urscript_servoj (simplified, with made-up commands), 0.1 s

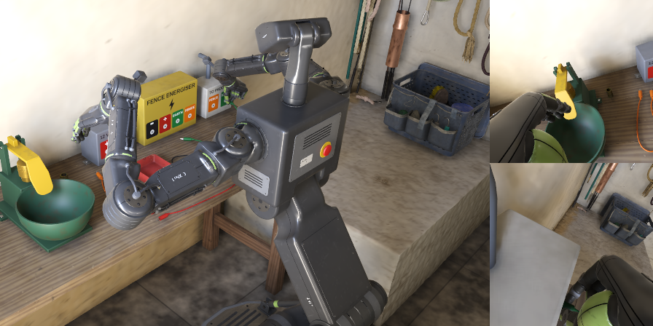R joints 87 33 -117 52 64 -74 126, 634 -435 56, 21 -4 -98, -3 -100 4, 0, tips 14 37 124, 16 58 125, 7 45 63, -10 43 56, -22 42 51. L joints 114 95 -80 131 86 -90 58, 351 370 323, 5 -17 -98, -94 -34 1, 96, tips 15 12 123, 21 -106 124, 4 -106 125, -13 -107 122, -28 -104 102. Torso joints 396. Base. Camera -812 1178 1181, 54 -64 -55, -73 -68 8
right: servoj([1.5215, 0.5770, -2.0399, 0.9010, 1.1166, -1.2876, 2.2024])
right: rq_move(255)
right: set_thumb([0.014, 0.037, 0.124])
right: set_index([0.016, 0.058, 0.125])
right: set_middle([0.007, 0.045, 0.063])
right: set_ring([-0.010, 0.043, 0.056])
right: set_little([-0.022, 0.042, 0.051])
left: servoj([1.9966, 1.6541, -1.3915, 2.2833, 1.4954, -1.5678, 1.0194])
left: rq_move(0)
left: set_thumb([0.015, 0.012, 0.123])
left: set_index([0.021, -0.106, 0.124])
left: set_middle([0.004, -0.106, 0.125])
left: set_ring([-0.013, -0.107, 0.122])
left: set_little([-0.028, -0.104, 0.102])
set_torso([0.396])
set_base([0.000, 0.000, 0.0000])

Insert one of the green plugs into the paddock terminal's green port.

right: servoj([1.5238, 0.5835, -2.0401, 0.9151, 1.1108, -1.2860, 2.2104])
right: set_thumb([0.017, 0.049, 0.120])
right: set_index([0.018, 0.046, 0.121])
right: set_ring([-0.010, 0.044, 0.055])
right: set_little([-0.021, 0.042, 0.051])
set_base([0.000, 0.000, 0.0001])
